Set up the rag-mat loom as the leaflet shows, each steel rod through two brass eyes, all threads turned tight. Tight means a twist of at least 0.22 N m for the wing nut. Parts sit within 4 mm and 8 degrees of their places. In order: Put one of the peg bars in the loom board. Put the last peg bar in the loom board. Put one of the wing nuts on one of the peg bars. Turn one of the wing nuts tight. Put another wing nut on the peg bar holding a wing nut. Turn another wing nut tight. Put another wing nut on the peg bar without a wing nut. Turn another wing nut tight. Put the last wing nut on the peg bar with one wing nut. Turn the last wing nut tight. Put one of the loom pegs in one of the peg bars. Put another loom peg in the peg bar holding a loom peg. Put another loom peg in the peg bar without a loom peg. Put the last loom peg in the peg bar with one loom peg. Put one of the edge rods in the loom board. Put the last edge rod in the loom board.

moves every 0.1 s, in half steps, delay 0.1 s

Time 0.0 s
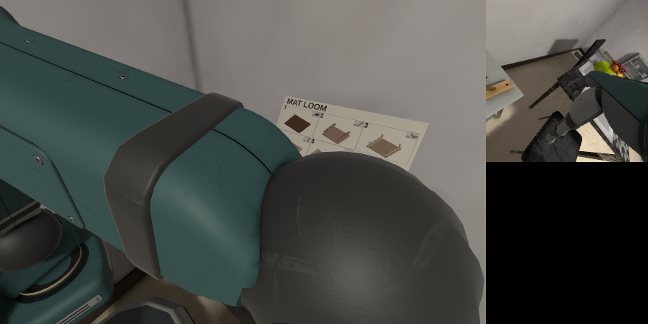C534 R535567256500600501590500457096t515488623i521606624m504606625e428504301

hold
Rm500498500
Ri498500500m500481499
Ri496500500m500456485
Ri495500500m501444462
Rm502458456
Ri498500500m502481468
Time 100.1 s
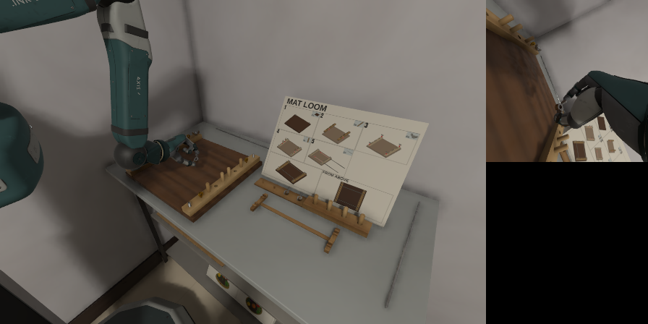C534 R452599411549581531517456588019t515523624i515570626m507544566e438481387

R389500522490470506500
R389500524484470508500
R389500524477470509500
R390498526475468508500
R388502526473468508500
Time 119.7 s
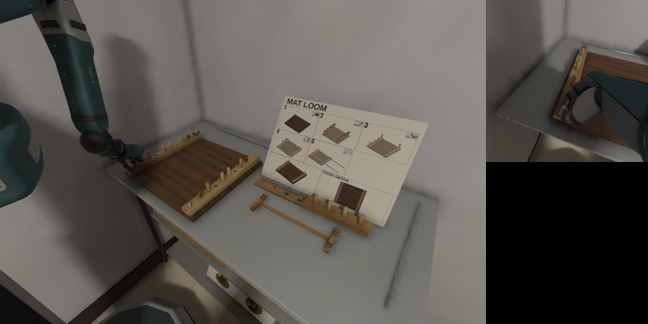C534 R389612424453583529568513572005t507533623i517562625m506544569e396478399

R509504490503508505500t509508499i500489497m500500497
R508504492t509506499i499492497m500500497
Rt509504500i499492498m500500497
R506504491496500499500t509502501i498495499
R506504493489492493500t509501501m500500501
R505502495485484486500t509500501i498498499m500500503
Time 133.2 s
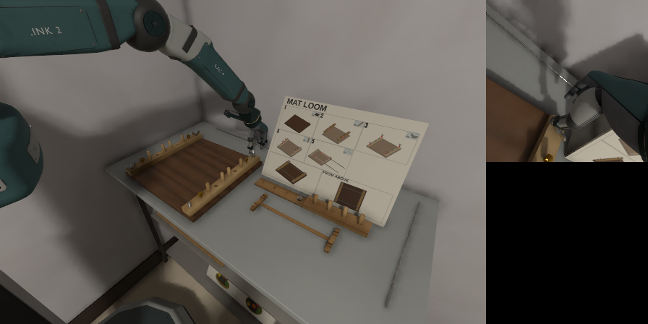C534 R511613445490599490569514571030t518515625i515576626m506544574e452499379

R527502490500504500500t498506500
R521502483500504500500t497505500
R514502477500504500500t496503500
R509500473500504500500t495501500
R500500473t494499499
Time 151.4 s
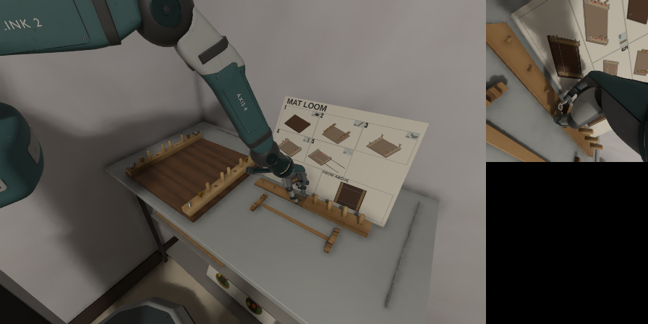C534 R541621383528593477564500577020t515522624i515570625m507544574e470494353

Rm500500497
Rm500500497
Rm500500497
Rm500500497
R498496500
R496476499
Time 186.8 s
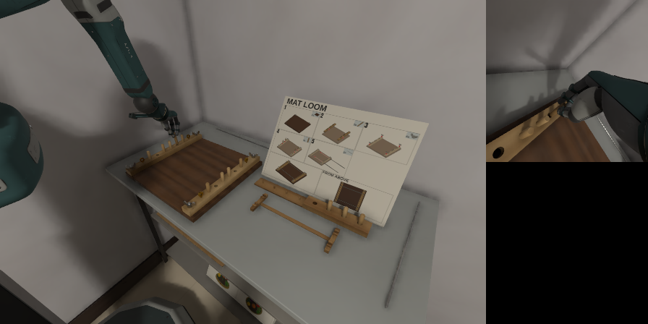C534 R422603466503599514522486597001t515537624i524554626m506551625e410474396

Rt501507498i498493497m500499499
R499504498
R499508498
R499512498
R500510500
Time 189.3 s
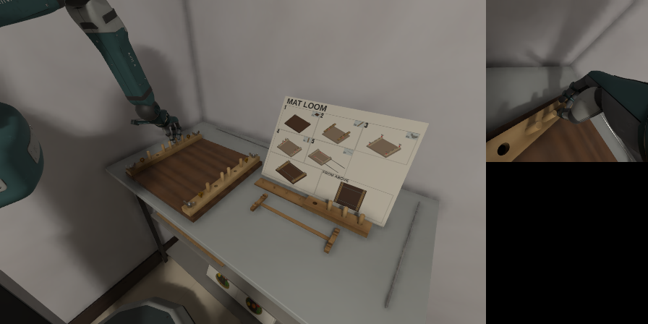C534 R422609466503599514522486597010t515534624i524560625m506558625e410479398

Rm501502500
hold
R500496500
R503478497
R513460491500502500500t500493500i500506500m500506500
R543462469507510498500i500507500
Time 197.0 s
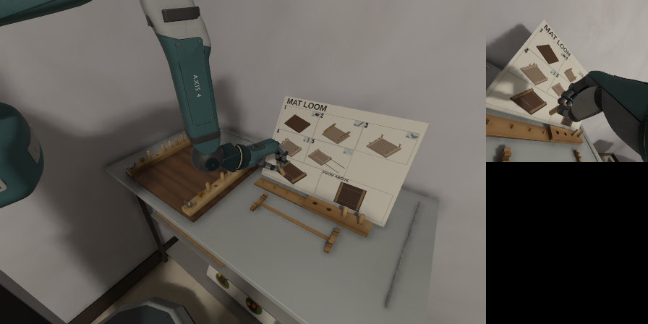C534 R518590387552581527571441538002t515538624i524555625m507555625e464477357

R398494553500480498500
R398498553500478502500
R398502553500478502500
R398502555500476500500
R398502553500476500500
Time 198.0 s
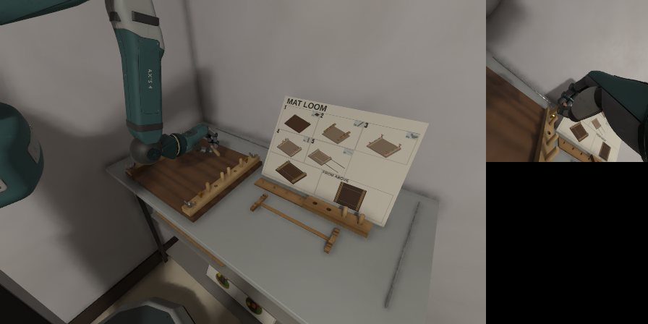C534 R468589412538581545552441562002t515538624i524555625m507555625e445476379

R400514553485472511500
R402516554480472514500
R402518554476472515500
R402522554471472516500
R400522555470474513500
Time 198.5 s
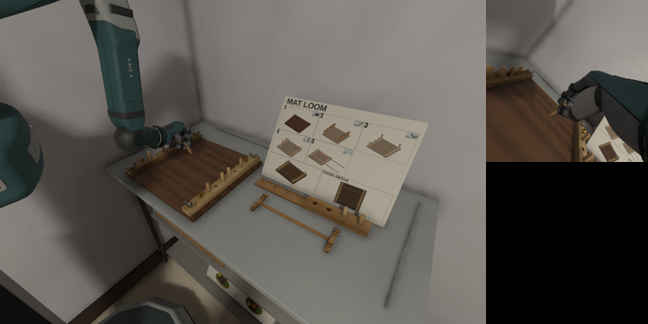C534 R442594425521589540540455580002t515538624i524555625m507555625e428472389

R402522554470474513500
R404520552470476511500
R421514542475480508500
R443510531480486505500t501510497i498493498m499494497
R469506517489492503500
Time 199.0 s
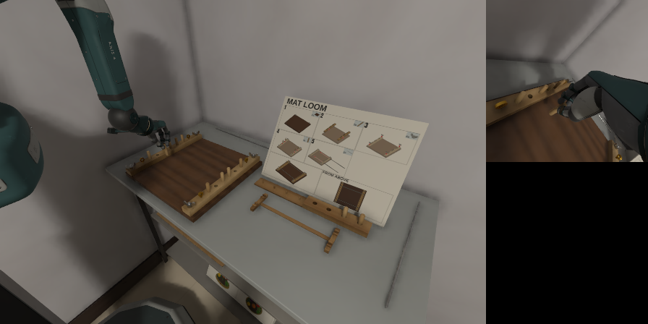C534 R419600437505598519524481595002t515538624i524555625m507555625e411465392

hold
R496498501
hold
hold
hold
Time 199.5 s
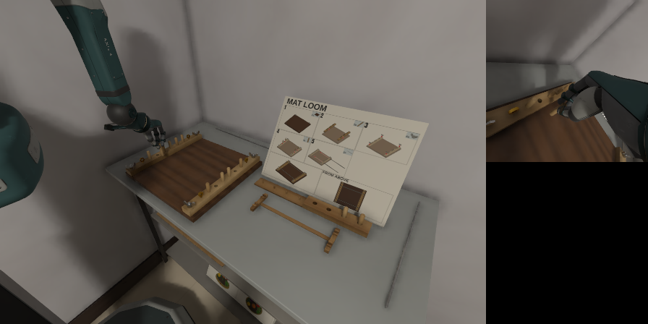C534 R414600439503599514521486597002t515537624i524554626m506554625e408465393

R482504516500496502500
R462508530500490502500
R457512532500488500500
R465512526500490500500
R480508516
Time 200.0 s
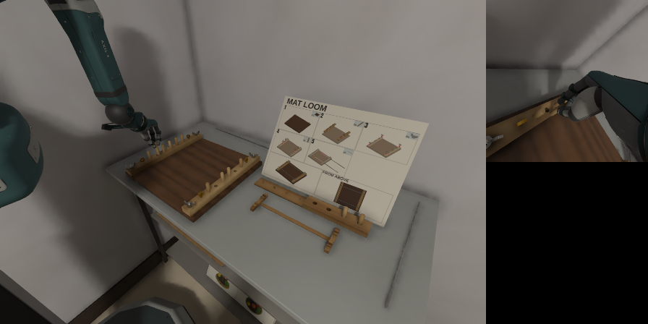C534 R407602445502599514514486598002t515537624i524554626m506554625e404467395

hold
hold
R498500500i498493497m500496498
hold
R500504500
R500508500
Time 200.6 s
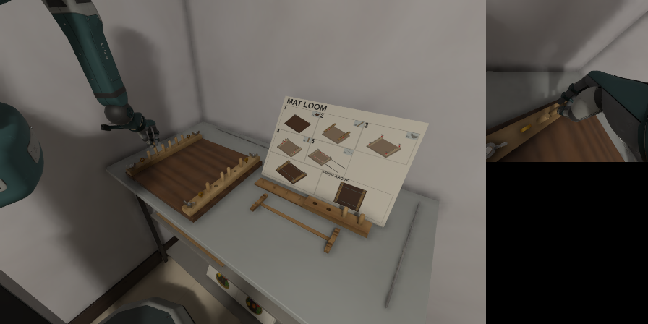C534 R406603445502599514514486598002t515537624i524554625m506554625e403468395

R500510500
R500512498
R500512498
R500510500
R500510500
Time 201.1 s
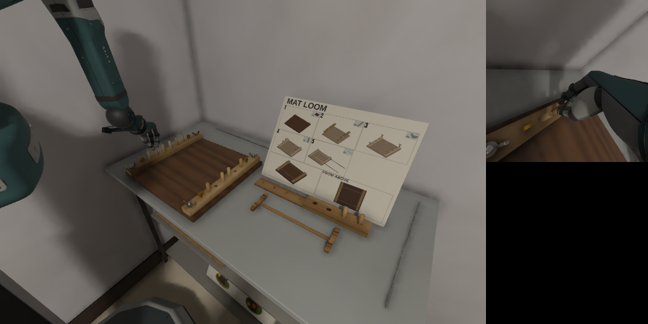C534 R406605445502599514514486598002t515537624i524554625m506554625e403470396

R500510500
R500512500
R502510500
hold
R500502500
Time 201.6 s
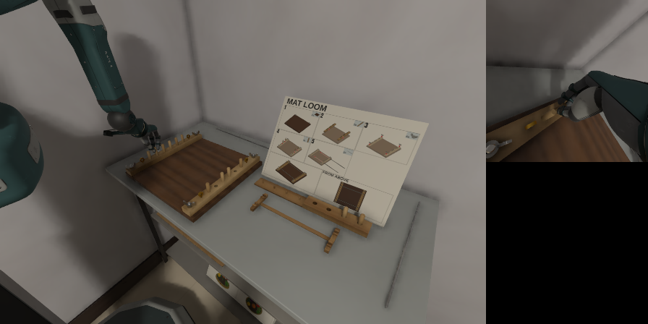C534 R406608445502599514514486598002t515537624i524554625m506554625e403473397

hold
hold
Rt501508498i498495498m500497499
Rt500503499i499498499m500499499
Rt500499500i500501500m500501500
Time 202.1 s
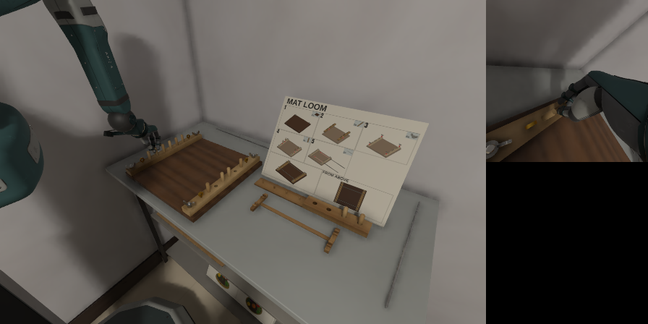C534 R406609446502599514514486598002t515537624i524554625m506554625e403473397

Rt500497500i500503500m500503500
Rt500496500i500504500m500504500
hold
Ri500503500m500503500
Rt501500500m500502500
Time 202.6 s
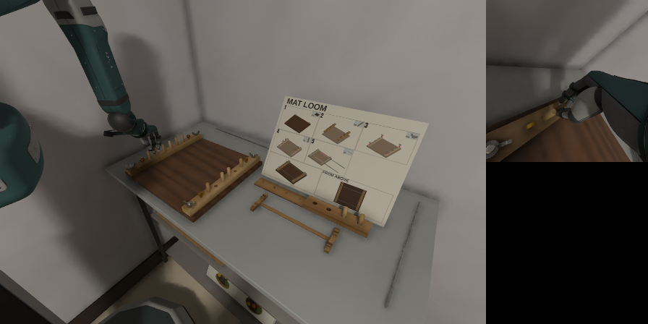C534 R406609446502599514514486598010t515533624i524558625m506558625e403473397

Rm500502500
hold
hold
hold
R505478497
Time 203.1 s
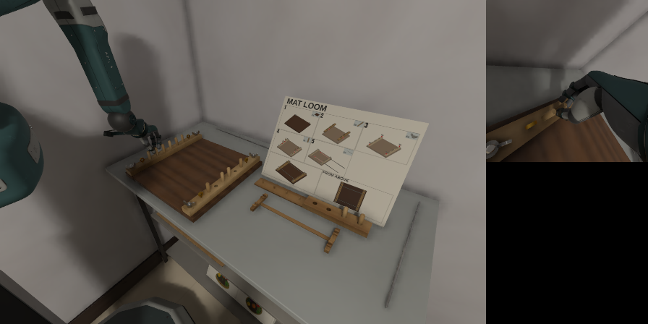C534 R406609446502599514514486598012t516533624i524560626m506560625e403473397

R515458491500504500500t500494500i500506500m500506500
R548460475509512498500t500493500i500507500m500507500
R580478454515520498500
R597492444522524495500
R601494441527526492500
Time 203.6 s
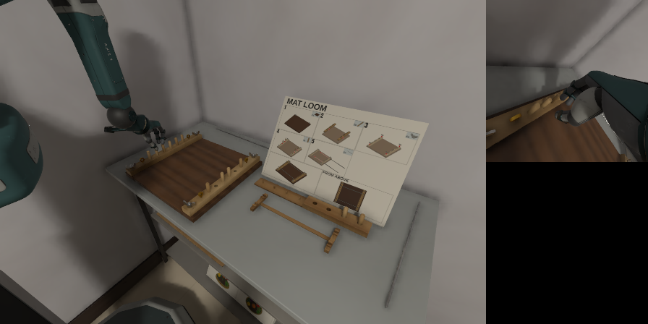C534 R415602441504598519521481596024t515527624i524566626m506567625e409468394

R601496441530526489500
R601496441528528488500
R604498439526528486500
R604496439526528486500
R601498441525528484500
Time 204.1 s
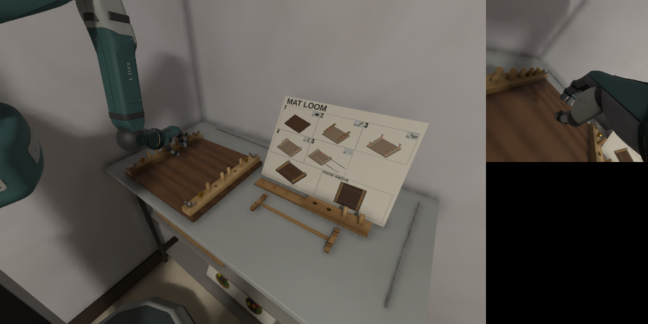C534 R443600426520589541541455579026t515526624i524567626m506567625e431479390

R601500441522528485500
R603502443515528489500
R603500443505528495500
R603500443503528497500
R603500443503526497500
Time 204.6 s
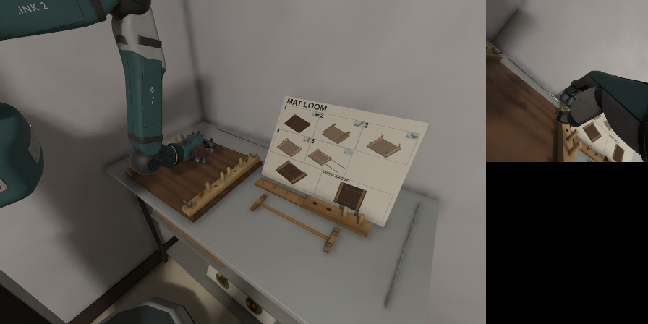C534 R467599413537581545552442562026t515526624i524567626m506567625e446486382

R602500445500526498500
R602500445500524500500
R603500443500524500500
R603500443500524498500
R601500443500522498500
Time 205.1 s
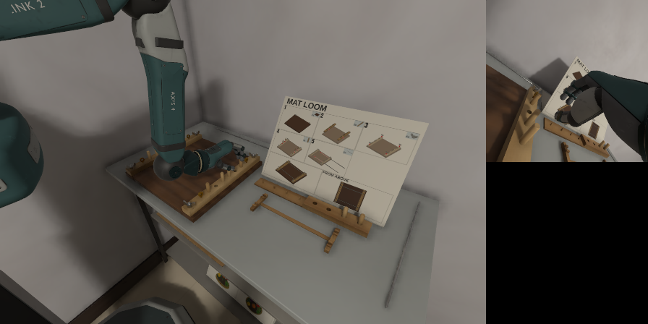C534 R493599400547580537564440548026t515526624i524567626m506567625e459486369

R600500445501522496500
R600502445501520496500
R601506443498520500500
R601508443497518505500
R602508445496518509500
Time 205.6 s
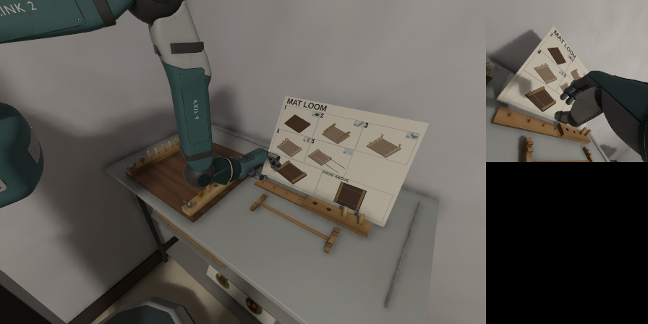C534 R519600386555579528571439535026t515526624i524567626m506567625e467487356

R602510445491516518500
R604512446489516528500
R604510446487516534500
R604512446488514538500
R604512446488514538500
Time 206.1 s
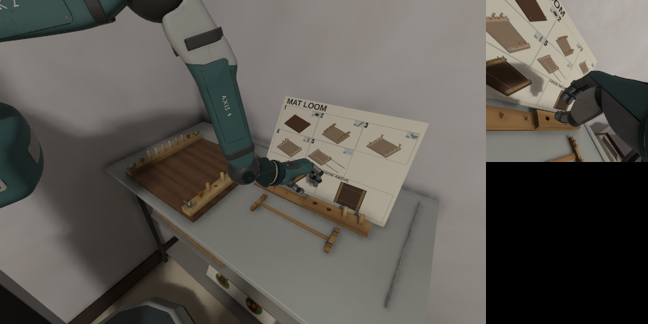C534 R546603372542590514585456528026t515526624i524567626m506567625e472486344

R599510449489512536500
R581508456492510531500
R557504469495506521500
R529502483497504512500
hold
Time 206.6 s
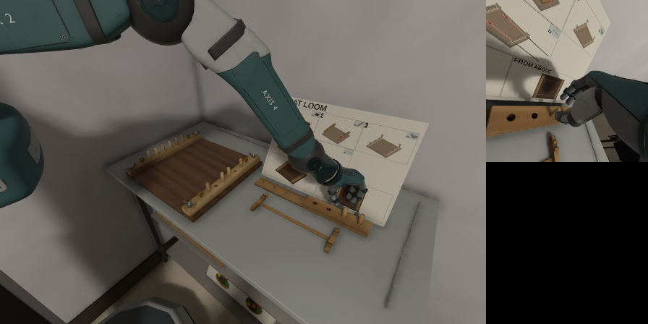C534 R567607361515599504596485522026t515526624i524567626m506567625e475493336

hold
hold
R500514500
R500528502499498498500
R500536502
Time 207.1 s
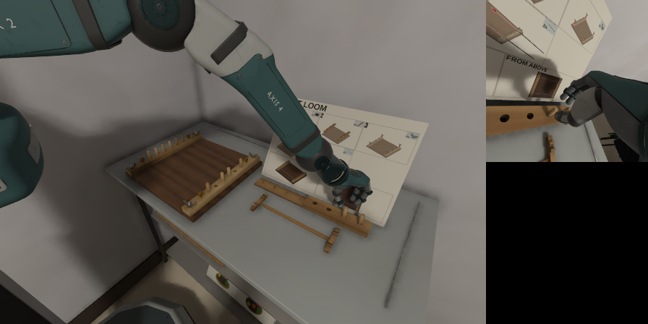C534 R568607360513599503597486521026t515526624i524567626m506567625e475495336

R500530502
R500518500
R500506500
hold
Rt500505500i500494500m500495500
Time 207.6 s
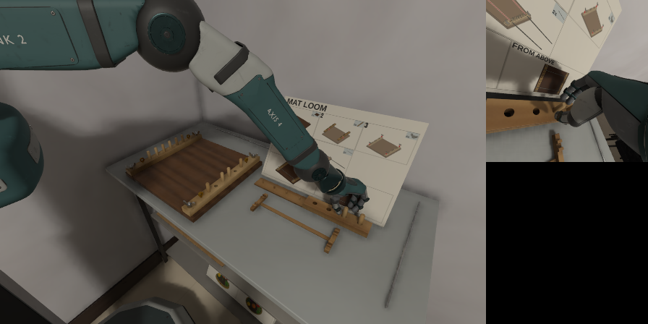C534 R568614360514599503597486522026t515526624i524567626m506567625e476501336

hold
Rt500505500i500494500
Rt500504500i500494500m500495500
Rt500504500i500494500m500495500
Rt499504500i500494500m500495500
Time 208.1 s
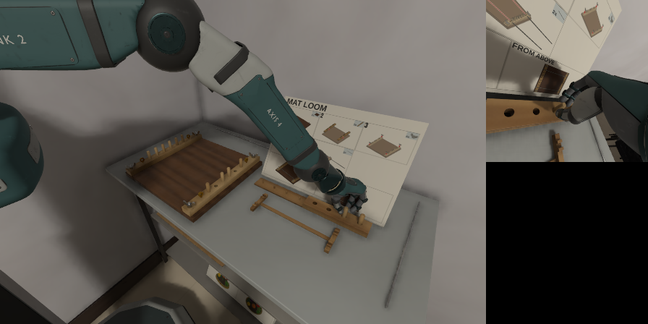C534 R568613360514599503597486522013t516532624i524559626m506561625e476501336

Rt499504500i499493500m500495500
Rt500504500i499494500m500495500
Rt500499500m500498500
Rt501505498i499497498m500499499
Rt501510497i499496498m500497498
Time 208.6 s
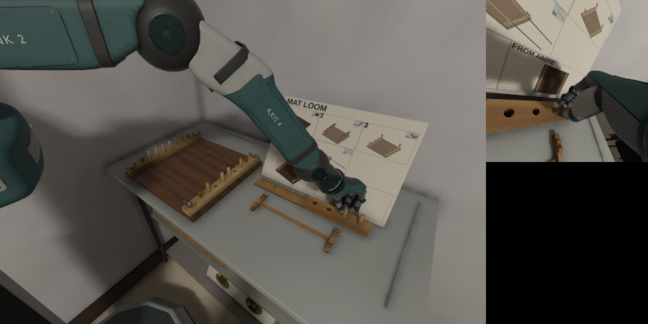C534 R568613360514599503597486522005t515534625i524552626m506556626e476500336

Rt501512496i499497498m500497498
Rt501509497
hold
Rt501507498
hold
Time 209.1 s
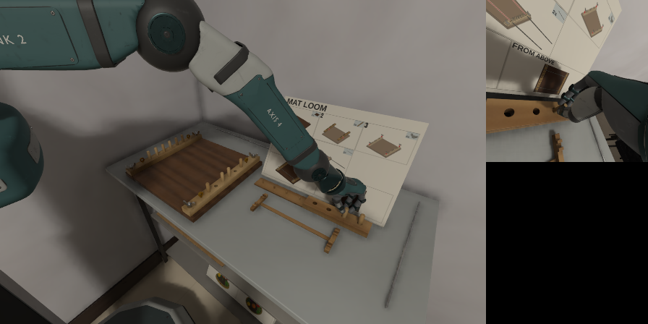C534 R568613360514599503597486522003t515537624i524553626m506556625e476501336

hold
R500480500t501508498i499496498m500496498
R496458501t501509497i499495498m500495498
R473444508502498492500
R445446515504496484500t501510497
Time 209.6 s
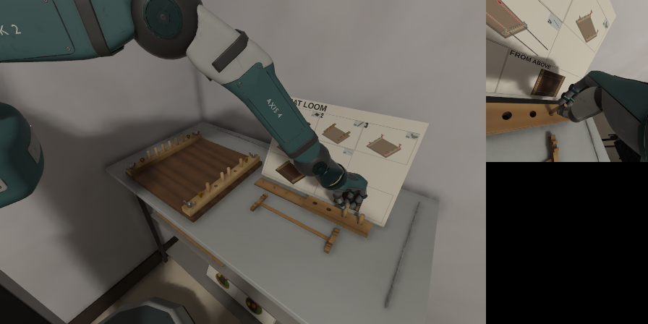C534 R568608361515599503596485522003t515537624i524552625m507556625e476496336

R418460523506494475500m499494497
R400478529508492469500t501510497
R389494530509490465500
R387502531511490464500
R387506531512488462500t500510497
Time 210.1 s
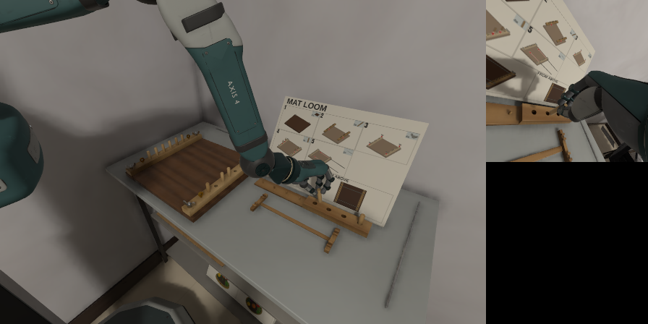C534 R545600367539591511587459526001t515538624i524552625m506556625e472481340

R389506532511488466500
R391506532507486481500
R392504535502486499500
R396500536494486515500
R398500536489484526500
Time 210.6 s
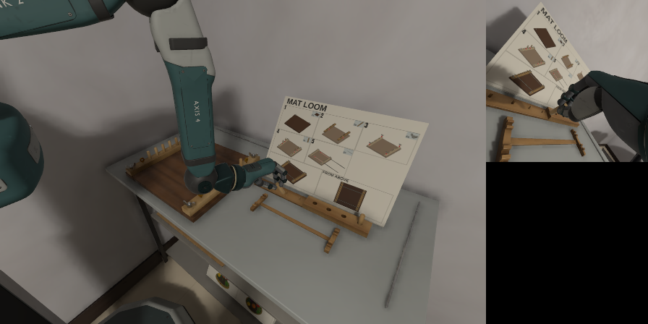C534 R518600375551583521576444533001t515538624i524552625m506556625e470485349

R398500536485484533500
R396500536483482535500
R398498536482480532500
R402500535482480532500
R422500530483484527500
